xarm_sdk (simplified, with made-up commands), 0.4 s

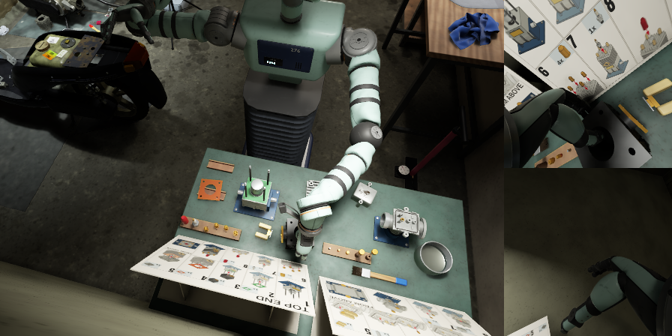R 406 -351 468, 84 48 -24, 54 -74 40, 81, tips 13 -10 103, 18 89 104, 3 90 105. L 687 171 55, -30 -6 -95, -94 -18 30, 33, tips 13 -17 104, 17 -63 105, 4 -62 105. Base. Camera 933 93 969, -45 -12 -89, -24 97 -1
right.set_servo_cartesian([405.9, -351.1, 468.5, 121.6, -62.3, 91.1])
right.set_gripper_position(850)
right.move_thumb(12.6, -10.3, 103.3)
right.move_index(17.8, 89.0, 104.3)
right.move_middle(3.4, 89.6, 105.3)
left.set_servo_cartesian([686.7, 170.5, 55.1, 162.4, 0.1, -79.1])
left.set_gripper_position(350)
left.move_thumb(12.7, -16.6, 104.4)
left.move_index(17.3, -62.5, 105.3)
left.move_middle(3.6, -62.2, 104.9)
base.move(0.0, 0.0, 0.0)

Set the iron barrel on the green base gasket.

right.set_servo_cartesian([406.1, -351.2, 468.4, 121.6, -62.3, 91.1])
left.set_servo_cartesian([687.0, 170.6, 55.2, 162.4, 0.1, -79.1])
left.set_gripper_position(212)
left.move_thumb(12.8, -23.6, 104.4)
left.move_index(17.2, -54.4, 105.3)
left.move_middle(3.7, -55.8, 104.9)
